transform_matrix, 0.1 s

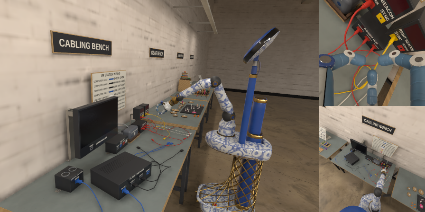R 676 97 202, 74 3 -67, 27 -93 25, 24, tips 0 -20 133, 17 10 133, -17 10 132. Base. Camera 144 1740 702, 29 -92 -24, -95 -32 6
matrix: 0.616 0.265 0.742 0.676 0.362 -0.932 0.032 0.097 0.700 0.249 -0.670 0.202; gripper: 0.024; thumb: 0.000 -0.020 0.133; index: 0.017 0.010 0.133; middle: -0.017 0.010 0.132
base: 0.000 0.000 0.000

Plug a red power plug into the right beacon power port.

matrix: 0.615 0.264 0.743 0.675 0.362 -0.931 0.032 0.097 0.700 0.250 -0.669 0.202; index: 0.017 0.009 0.132; middle: -0.017 0.010 0.133
base: -0.027 0.022 0.000
